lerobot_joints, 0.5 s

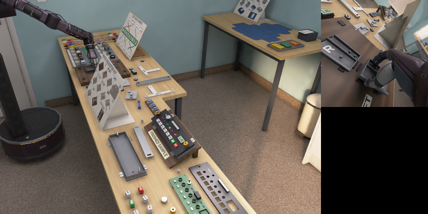R joints 52 45 -86 49 48 -73 126, 462 -471 829, 0 0 -100, -26 -96 0, 54, tips 13 7 105, 21 73 105, 6 74 105, -8 34 48, -17 32 45. Torso joints 792. Base. Camera -315 -2235 1707, 51 66 -55, 79 -61 0
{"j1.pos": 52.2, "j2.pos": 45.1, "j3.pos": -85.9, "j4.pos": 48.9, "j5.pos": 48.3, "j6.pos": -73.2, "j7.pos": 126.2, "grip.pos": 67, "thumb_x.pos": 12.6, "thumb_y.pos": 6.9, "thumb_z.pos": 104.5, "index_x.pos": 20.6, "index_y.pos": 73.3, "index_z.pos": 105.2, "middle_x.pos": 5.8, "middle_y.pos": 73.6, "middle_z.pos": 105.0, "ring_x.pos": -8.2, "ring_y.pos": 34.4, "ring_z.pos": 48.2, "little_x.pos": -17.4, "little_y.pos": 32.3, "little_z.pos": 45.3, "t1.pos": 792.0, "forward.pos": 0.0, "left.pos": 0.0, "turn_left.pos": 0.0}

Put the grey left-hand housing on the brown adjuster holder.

{"j1.pos": 51.6, "j2.pos": 41.8, "j3.pos": -85.5, "j4.pos": 41.9, "j5.pos": 48.9, "j6.pos": -70.9, "j7.pos": 123.1, "grip.pos": 49, "thumb_x.pos": 14.6, "thumb_y.pos": 40.2, "thumb_z.pos": 97.0, "index_x.pos": 19.0, "index_y.pos": 55.4, "index_z.pos": 103.3, "middle_x.pos": 5.1, "middle_y.pos": 55.1, "middle_z.pos": 101.1, "ring_x.pos": -8.3, "ring_y.pos": 34.5, "ring_z.pos": 47.7, "little_x.pos": -17.0, "little_y.pos": 32.3, "little_z.pos": 45.7, "t1.pos": 792.0, "forward.pos": 0.1, "left.pos": 0.0, "turn_left.pos": 0.0}
